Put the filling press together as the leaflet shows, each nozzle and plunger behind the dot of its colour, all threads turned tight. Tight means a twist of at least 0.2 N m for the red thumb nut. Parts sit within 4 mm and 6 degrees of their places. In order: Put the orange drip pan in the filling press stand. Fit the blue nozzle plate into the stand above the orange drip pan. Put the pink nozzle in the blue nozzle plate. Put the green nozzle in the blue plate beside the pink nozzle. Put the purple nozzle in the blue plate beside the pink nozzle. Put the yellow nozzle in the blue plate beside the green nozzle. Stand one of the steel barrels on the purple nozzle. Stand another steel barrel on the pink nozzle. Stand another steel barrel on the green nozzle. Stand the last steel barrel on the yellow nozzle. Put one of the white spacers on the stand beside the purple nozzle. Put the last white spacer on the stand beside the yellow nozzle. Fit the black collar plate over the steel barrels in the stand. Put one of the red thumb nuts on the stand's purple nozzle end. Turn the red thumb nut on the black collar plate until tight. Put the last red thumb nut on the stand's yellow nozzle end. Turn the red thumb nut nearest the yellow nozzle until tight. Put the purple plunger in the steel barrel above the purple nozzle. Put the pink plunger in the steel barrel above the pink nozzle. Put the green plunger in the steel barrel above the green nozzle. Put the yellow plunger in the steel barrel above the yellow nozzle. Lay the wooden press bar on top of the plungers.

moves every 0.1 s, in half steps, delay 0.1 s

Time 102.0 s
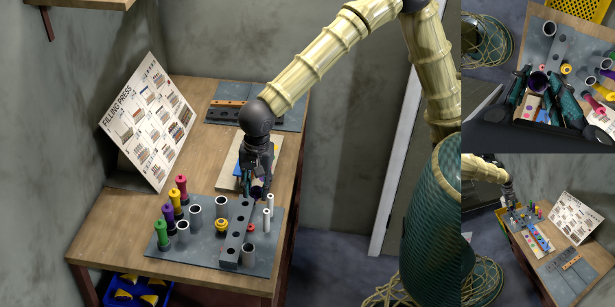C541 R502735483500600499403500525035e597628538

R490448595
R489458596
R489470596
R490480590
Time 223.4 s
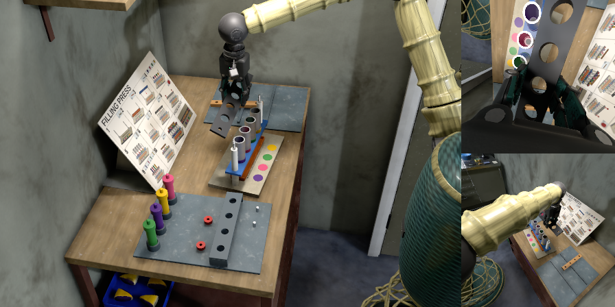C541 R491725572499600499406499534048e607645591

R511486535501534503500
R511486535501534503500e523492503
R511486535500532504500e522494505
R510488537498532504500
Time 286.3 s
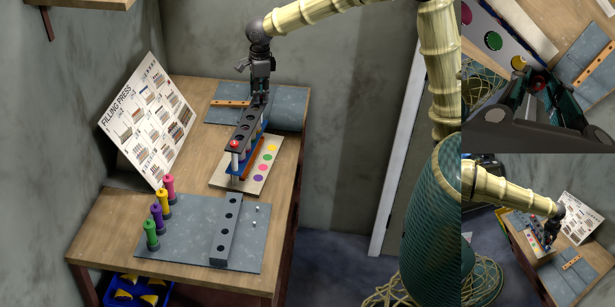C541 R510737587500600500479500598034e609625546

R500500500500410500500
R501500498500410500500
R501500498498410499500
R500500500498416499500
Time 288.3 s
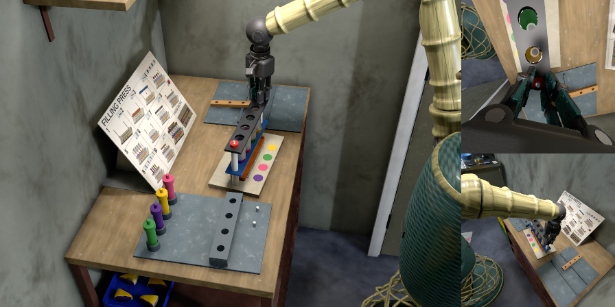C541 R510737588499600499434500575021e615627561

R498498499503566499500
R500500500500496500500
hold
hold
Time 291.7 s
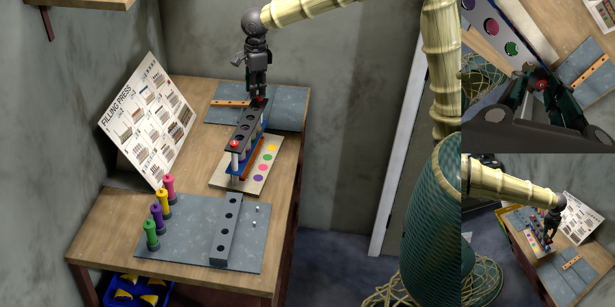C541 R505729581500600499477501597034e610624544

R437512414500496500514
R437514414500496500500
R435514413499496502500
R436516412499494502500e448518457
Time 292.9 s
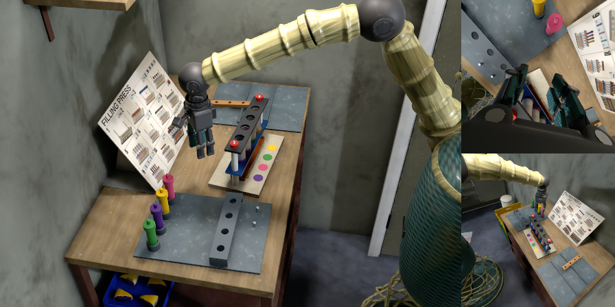C541 R463739524500600500455500589048e576638520

R437516414500480500500
R435516413499480502500e446546465
R436514416499480502500e448550466
R439514415499478502500e445554484
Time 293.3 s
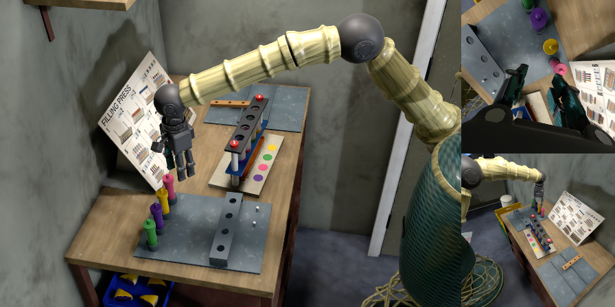C541 R448742505500600500442500581048e564648513

R441516419499480502500e446556496
R451512435499484502500e455548492
R463508451499488502500e463540496
R475504466499492502500e474530506
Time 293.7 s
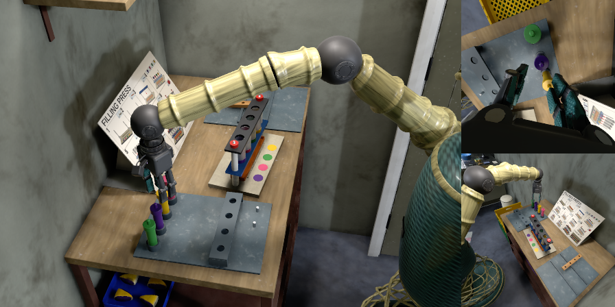C541 R436744489500600500431500572048e552660509

R485504481e484518509
hold
R499498497
hold
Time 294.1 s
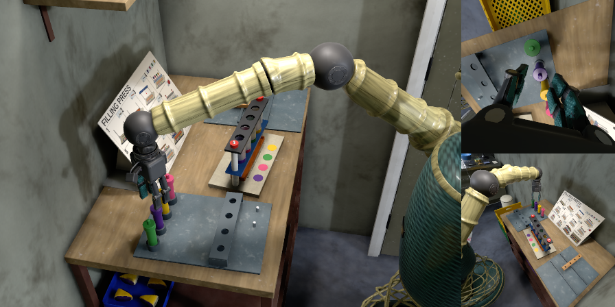C541 R433745486500600500429500571048e548665510

R500500500500498500500
R500500500
hold
hold
hold
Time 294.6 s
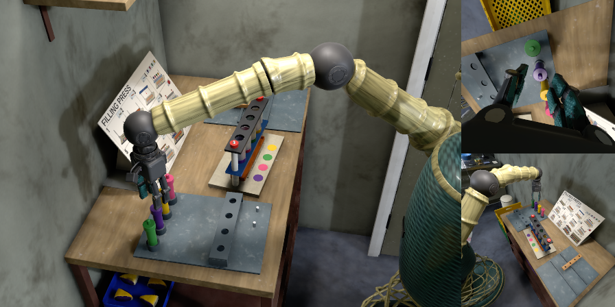C541 R433745485500600500429500570048e548665510

hold
R496520503500502500500
R494540506
R495550504501502498500
R499544502
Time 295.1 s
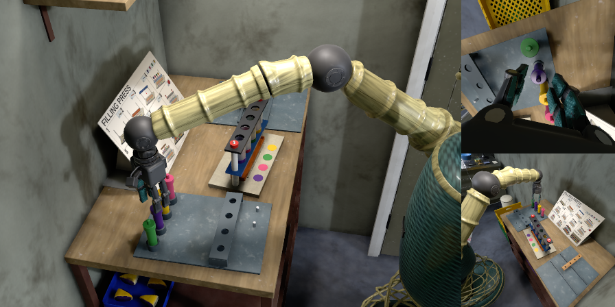C541 R432751486500600500429500571048e547666511

R501534498
R501522498
R500516500
R500510500
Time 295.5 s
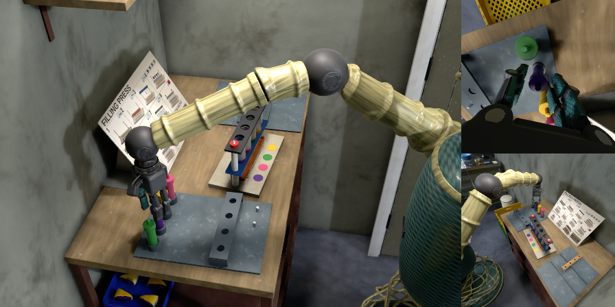C541 R432758486501600500430500571048e545669510

hold
R500500500
R500500500500500500476
hold
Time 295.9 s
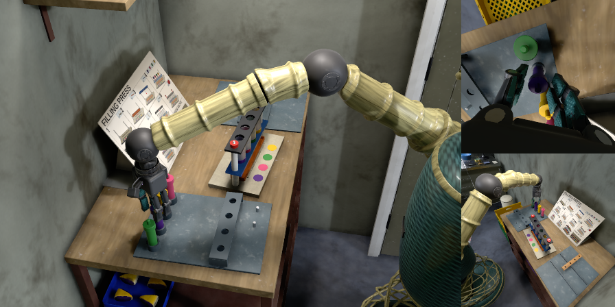C541 R432759486501600500430500571048e545669510

hold
hold
hold
hold
R500474500
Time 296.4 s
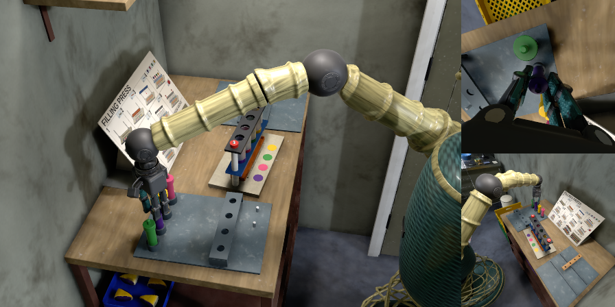C541 R432759486501600500430500571030e545669510

R500448500
R504420502
R509406505
R518400514
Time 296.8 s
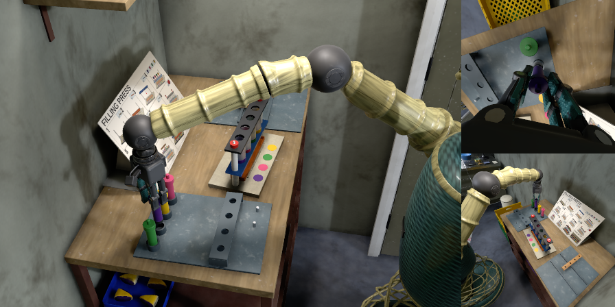C541 R433746487500600500430500571030e547666510

R530408525
R541416538498498499500
R552426548
R561438555
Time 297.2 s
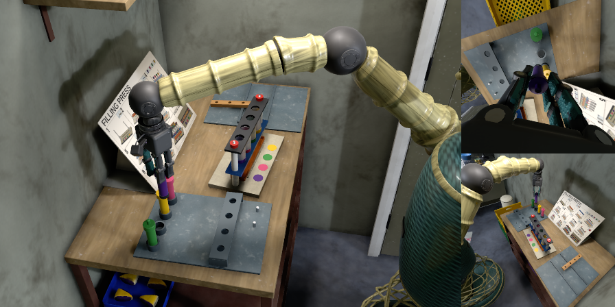C541 R439728492500600500429500571030e555656514

R566444558
R567448561501498498500
R567452561
R570462564
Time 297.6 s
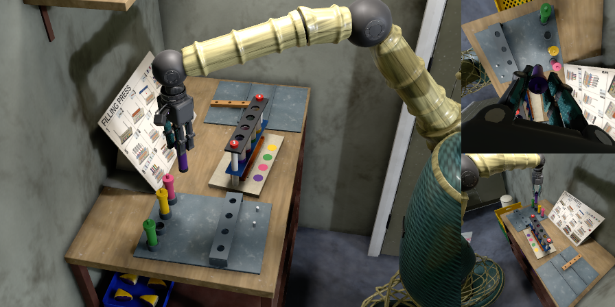C541 R455714506500600499428501570030e570643523

R573470566
R575478567501498498500
R575488567
R575496567501498498500
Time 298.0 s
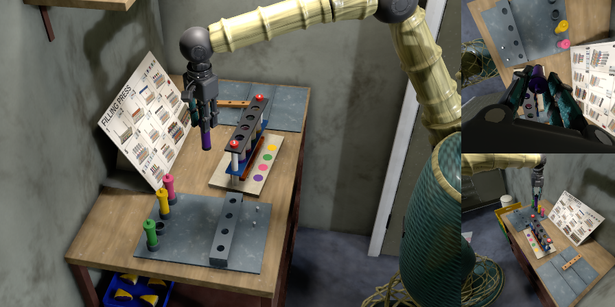C541 R471709521500600499428501569030e586633532

R575500567
R574502565
R566506558500498500500
R547518543
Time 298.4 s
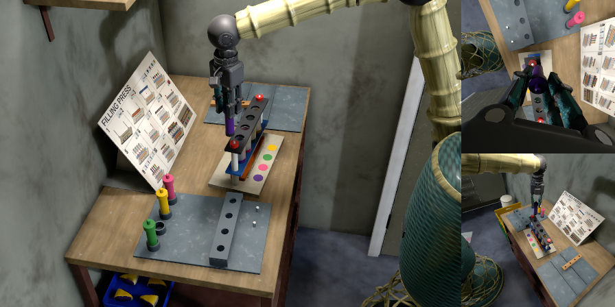C541 R488709535500600500427501568030e602627542

R528528524
R511528508
R504520502
R500510500
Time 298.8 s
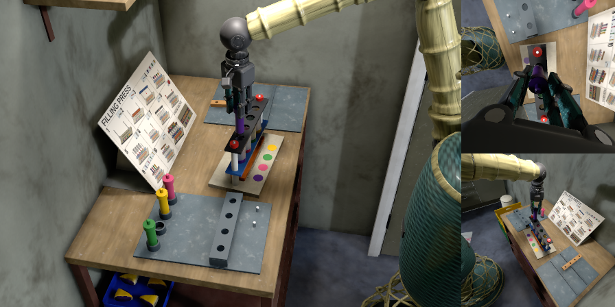C541 R493715540501600500427501568030e608625547

hold
hold
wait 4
R500502500
R500506500503500499500
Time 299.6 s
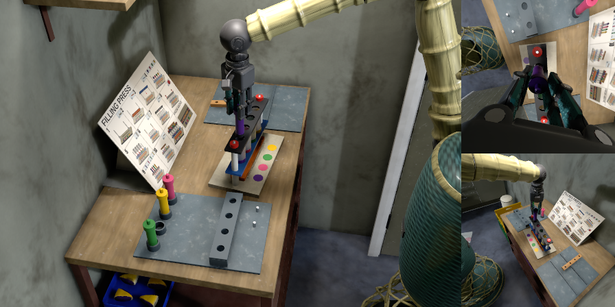C541 R493715540501600500427501568030e608625547

R500510500
R498510499
R498510499
R500510500
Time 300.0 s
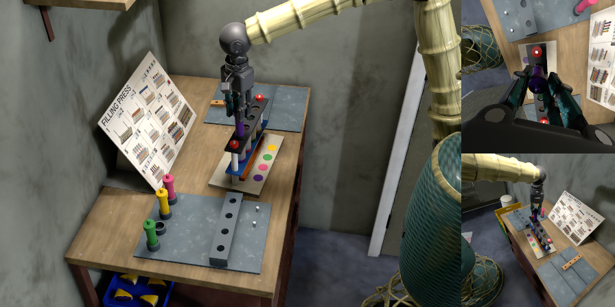C541 R493718540501600501427500568030e607626546

R501510498
R501510498
R500508500
R500506500
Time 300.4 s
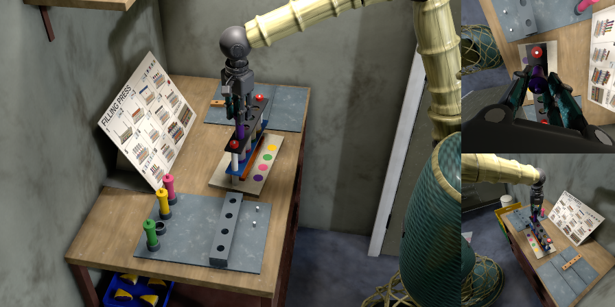C541 R493720540501600501427500568030e606626546

hold
hold
hold
R500522500
R500544500
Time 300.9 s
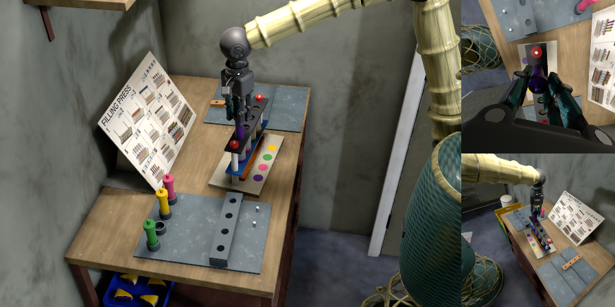C541 R493721540501600501427500568030e606626546

R500556500
R501556498
R501544498
R503532499
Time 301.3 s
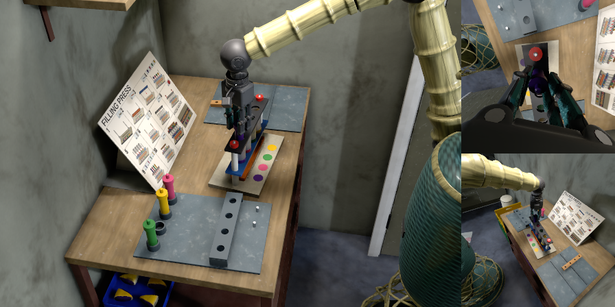C541 R493731540501600501427500568030e603627547

R502520501
R502512501
R500508500
hold
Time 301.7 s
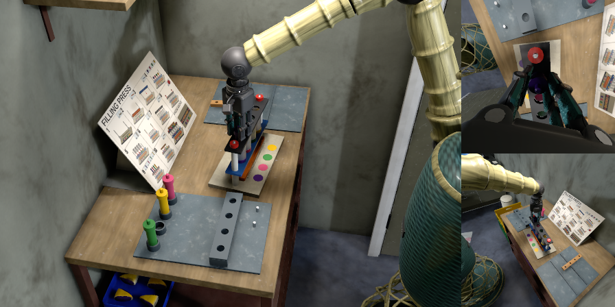C541 R493735540501600501427500568030e601628547

hold
R500500500
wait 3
R500500500500500500510
hold
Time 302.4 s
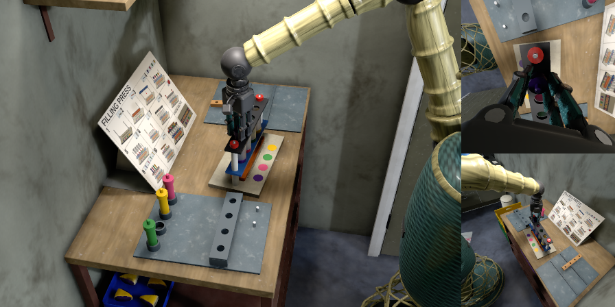C541 R493735540501600501427500568030e601628547

hold
hold
hold
hold
R501478498
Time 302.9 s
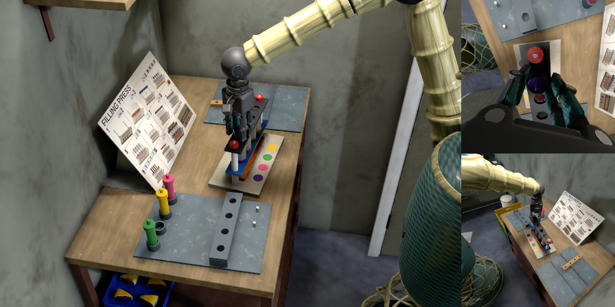C541 R493735540501600501427500568040e601628548

R499456497
R501442498
R498444499
R489464494
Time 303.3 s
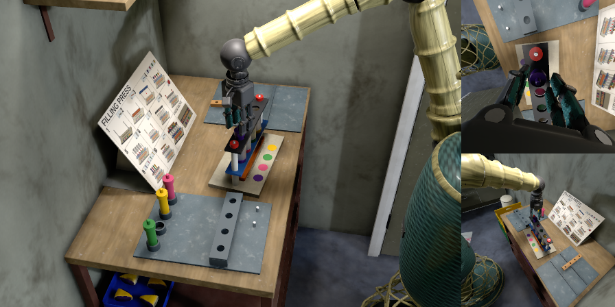C541 R493727540501600501427500568040e604627547

R477486488
R455510478
R432526470500502500500
R420536464
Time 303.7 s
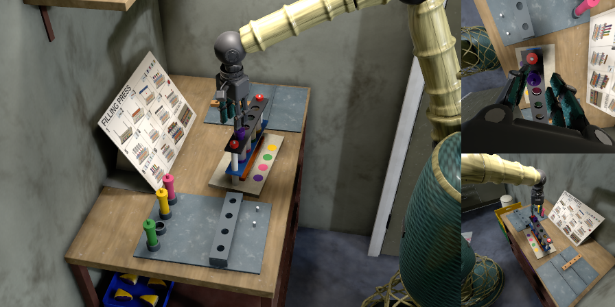C541 R487723537501600501427500568040e600628545

R416538462500502500507
R417538460499502502500
R415540459
R414540461499502502500
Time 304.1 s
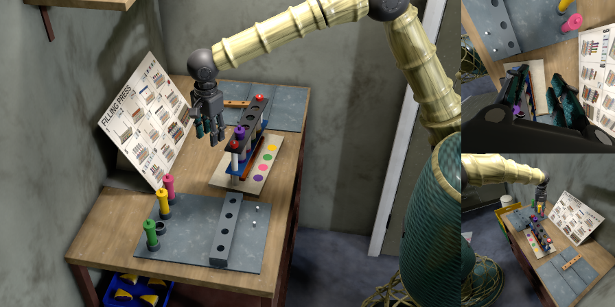C541 R469731529501600500428501569048e582636539

R414538461
R416536462501502503500
R423534466
R436530471499502502500
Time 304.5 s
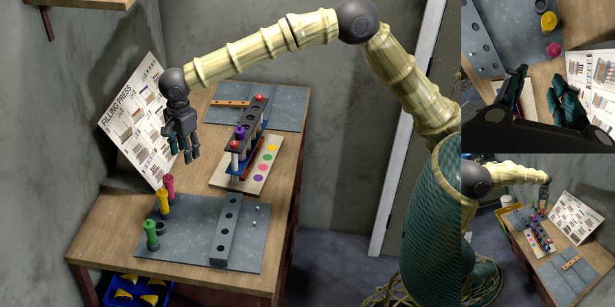C541 R450740521501600500429501570047e564649533

R453522477
R469512486
R482506491
hold
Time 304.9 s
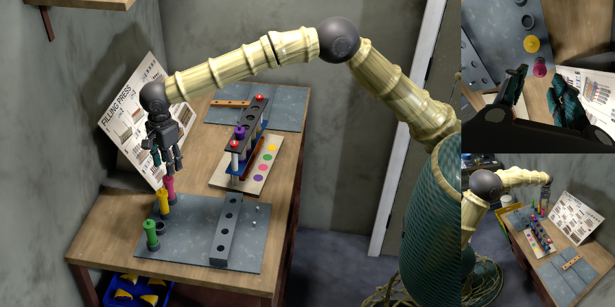C541 R439745516501600500430501571047e554658529

R498500499
hold
hold
hold
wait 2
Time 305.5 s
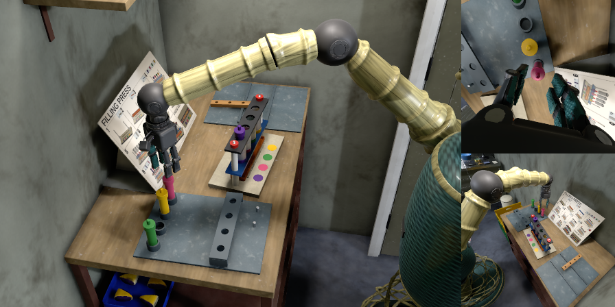C541 R438745516501600500430501571047e553659529

hold
R501520498
R501542498
R500550500
R500544500
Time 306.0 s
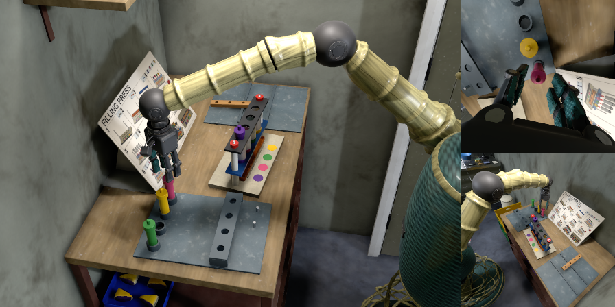C541 R438751516501600500430501571047e552660529

R503532499
R500522500
R500514500
R500510500
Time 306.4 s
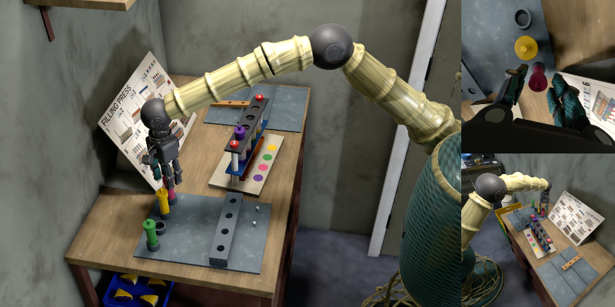C541 R438758516501600500430501571047e551662529

hold
hold
R500500500500500500476
hold
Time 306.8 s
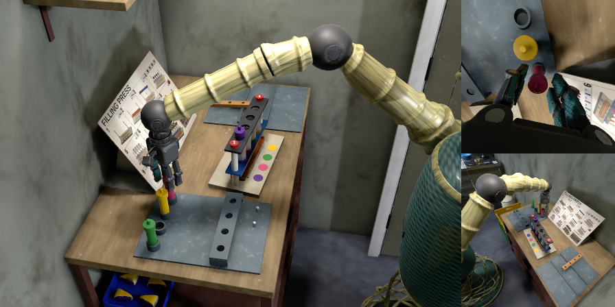C541 R438759516501600500430501571047e550662529

hold
hold
hold
hold
R501474498500500500504
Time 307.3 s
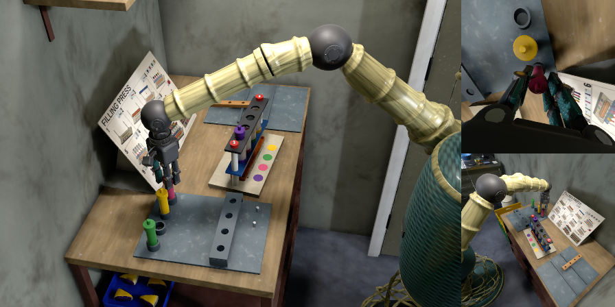C541 R438759516501600500430501571030e550662529

R502444501
R511418506
R519404510
R531402519
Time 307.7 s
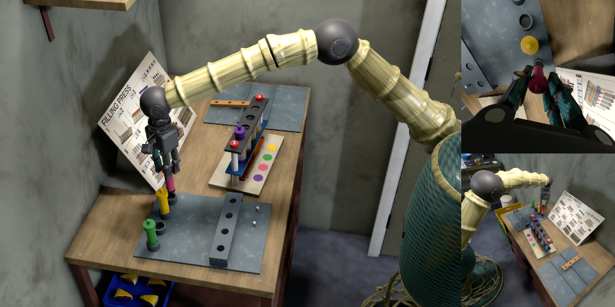C541 R440746517501600500430501571030e554659529

R543408525
R555416534
R561422539501498498500
R566428542
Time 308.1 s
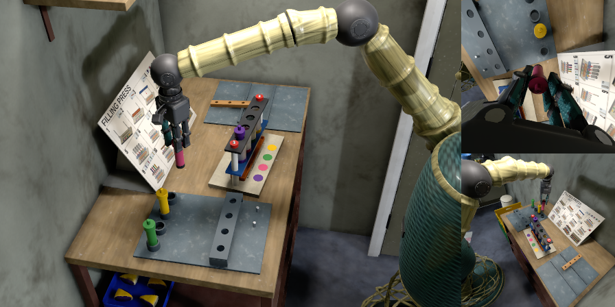C541 R448728522500600500429500571030e565648532

R570432544
R575438547500498500500
R578446549
R582456550
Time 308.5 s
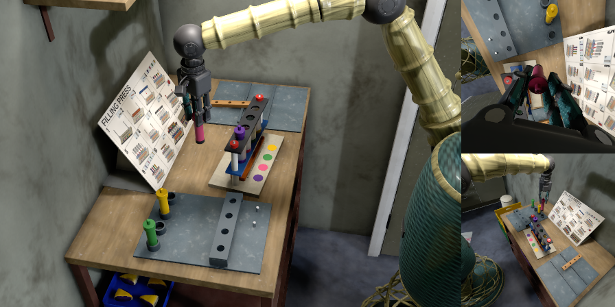C541 R466712533500600500428500570030e582636539

R584464554501498498500
R586474555
R586482555499498497500
R577502550
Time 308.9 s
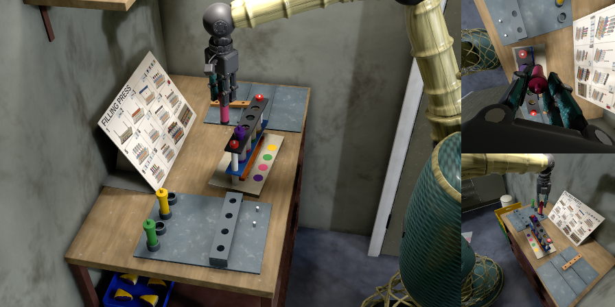C541 R485705544500600500427500569030e600628546

R564520541
R540538526
R520546513
R507540504
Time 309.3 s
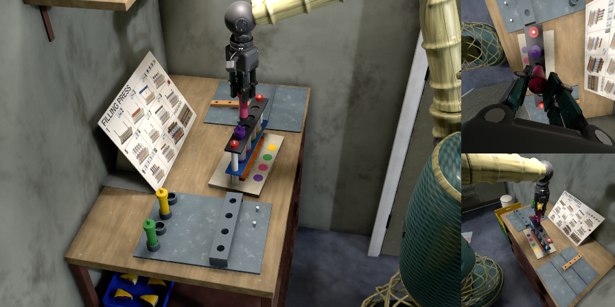C541 R497710552501600499427501568030e613625553

R502524501
hold
R501500498
hold
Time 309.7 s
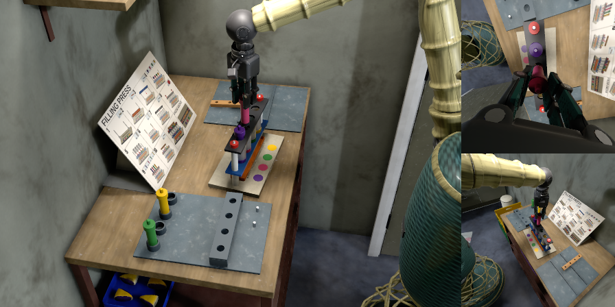C541 R497715552501600500427501568030e612626554

hold
R500500500
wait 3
R501502498
R501506498502498501500
R499508497
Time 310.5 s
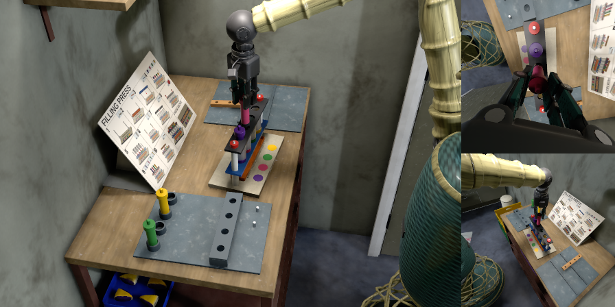C541 R497715552501600500427501568030e612626554

R499510497502500501500
R500512500
R500512500
R500510500
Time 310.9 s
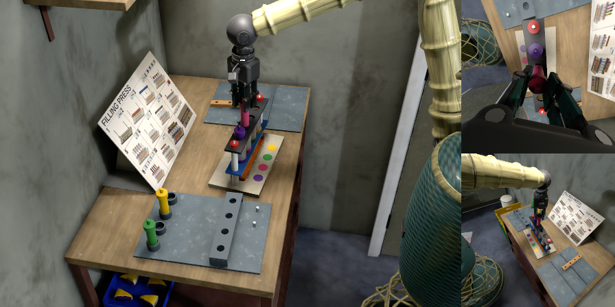C541 R497718552500600501427500568030e612626553

R501510498
R501510498
R500508500
R500504500
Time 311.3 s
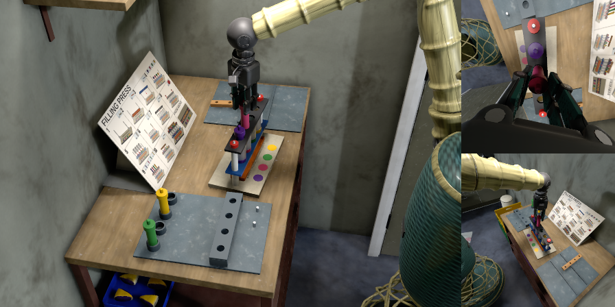C541 R497720552500600501427500568030e611626554

R500502500
hold
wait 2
R500522500
R500546500
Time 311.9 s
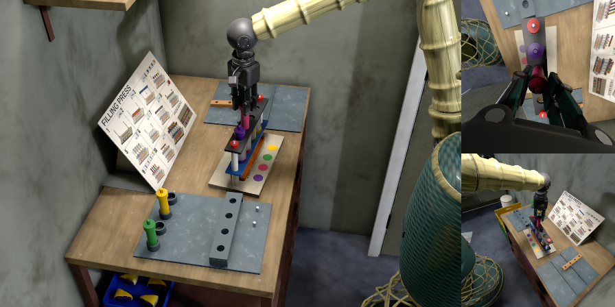C541 R497721552500600501427500568030e611626554

R500556500
R500556500
R502544501
R502530501
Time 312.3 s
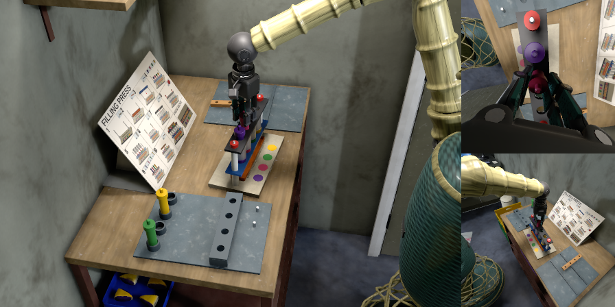C541 R497731552500600501426500568030e608628555

R500520500
R500514500
hold
hold
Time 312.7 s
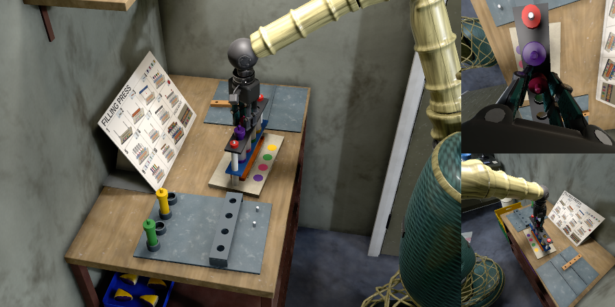C541 R497735552500600501426500568030e606628555

R500500500
hold
hold
hold
R500500500500500500510
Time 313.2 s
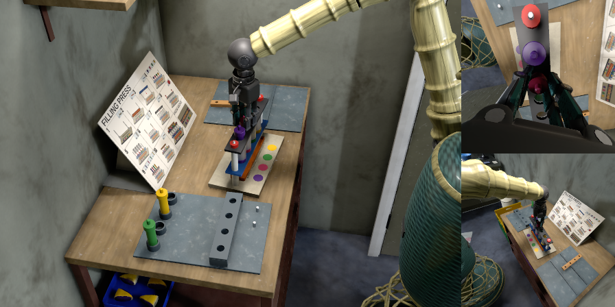C541 R497735552500600501427500568030e606628555

hold
hold
hold
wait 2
R501476498
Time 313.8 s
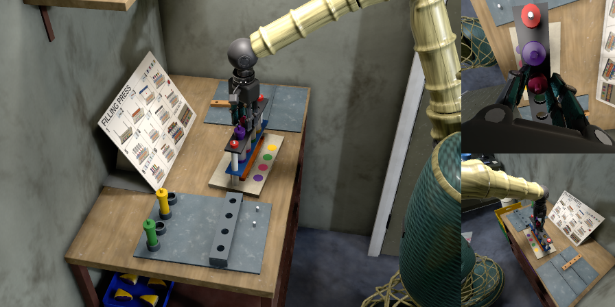C541 R497735552500600501427500568040e606628555

R500450500
R501438498
R497444496
R484464483500502500500
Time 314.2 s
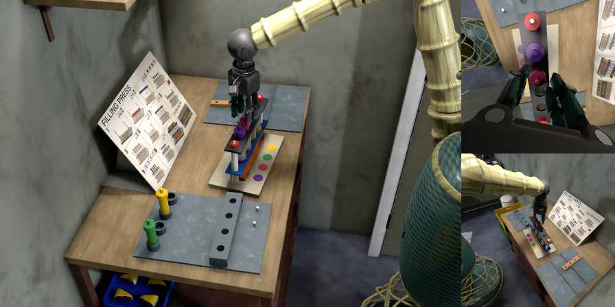C541 R497727552500600501427500568040e609627554

R471488464
R451506440500502500500
R437516423500504500500
R431520418
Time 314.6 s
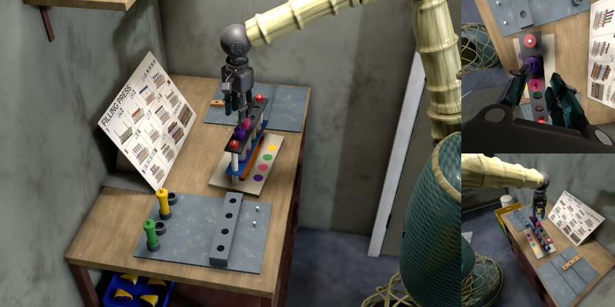C541 R491722545500600501427500569040e604627549

R432520416500504500507
R432518416
R430518415499504502500
R429520417499504502500
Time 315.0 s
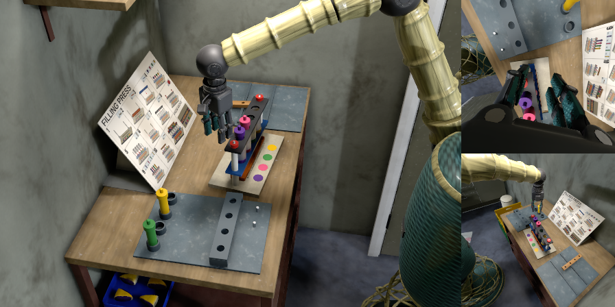C541 R476727526501600501429500571048e588632537

R432520416499504502500
R431520418
R431518418499504502500
R432518416
